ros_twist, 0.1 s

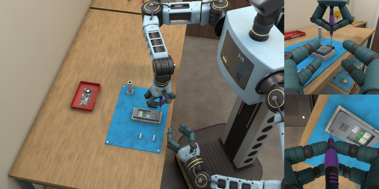R 395 -46 78, 2 -3 -100, 100 2 2, 3, tips 18 -10 107, 19 9 108, -19 5 109, -19 -5 109. L 378 104 74, 11 -99 5, -99 -11 0, 33, tips 19 25 131, 19 -25 131, -19 -25 132, -19 25 131. Base. Camera 707 680 1135, -19 -59 -79, -95 31 0

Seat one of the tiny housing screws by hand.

right_twist: {linear: {x: 0.005, y: -0.003, z: 0.000}, angular: {x: -0.01, y: 0.02, z: 0.26}}
right_gripper: {position: 0.000}
right_thumb: {thumb_x: 0.000, thumb_y: 0.000, thumb_z: 0.000}
right_index: {index_x: 0.000, index_y: 0.000, index_z: 0.000}
right_middle: {middle_x: 0.000, middle_y: 0.000, middle_z: 0.000}
right_ring: {ring_x: 0.000, ring_y: 0.000, ring_z: 0.000}
left_twist: {linear: {x: 0.000, y: 0.000, z: 0.000}, angular: {x: 0.00, y: 0.00, z: 0.00}}
left_gripper: {position: 0.033}
left_thumb: {thumb_x: 0.000, thumb_y: 0.000, thumb_z: 0.000}
left_index: {index_x: 0.000, index_y: 0.000, index_z: 0.000}
left_middle: {middle_x: 0.000, middle_y: 0.000, middle_z: 0.000}
left_ring: {ring_x: 0.000, ring_y: 0.000, ring_z: 0.000}
cmd_vel: {linear: {x: 0.000, y: 0.000}, angular: {z: 0.00}}
